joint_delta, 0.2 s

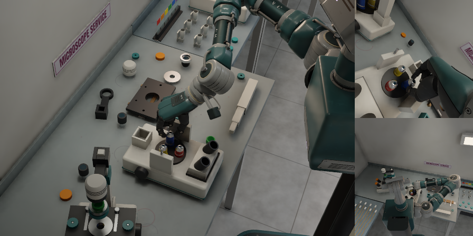R joints 97 50 -110 136 42 -70 86, 440 -70 110, 3 1 -100, 98 21 3, 10, tips 16 30 124, 16 65 125, 6 45 70, -10 41 62, -21 41 56. Torso joints 640. Base. Camera 385 862 1186, 3 -68 -73, -99 -9 5

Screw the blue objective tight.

R500500500500500500500503t496497500i503502500m500500500r500500500l500500500 B500500500
